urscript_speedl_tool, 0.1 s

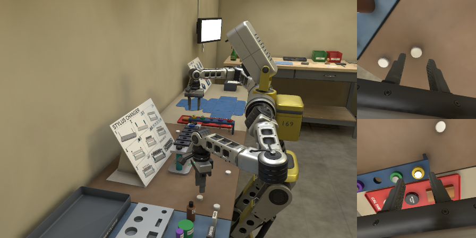R 96 563 1704, 0 100 -1, -96 1 28, 45. L 85 646 983, 0 100 0, -25 0 97, 40. Base. Camera 707, 0 35 94, 100 0 0

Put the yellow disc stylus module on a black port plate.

speedl(in_tool([-0.023, 0.005, 0.031, 0.00, 0.00, 0.00]), a=5) # right
rq_move(152) # right
speedl(in_tool([0.000, 0.000, 0.000, 0.00, 0.00, 0.00]), a=5) # left
rq_move(162) # left
set_base([0.000, 0.000, 0.00])
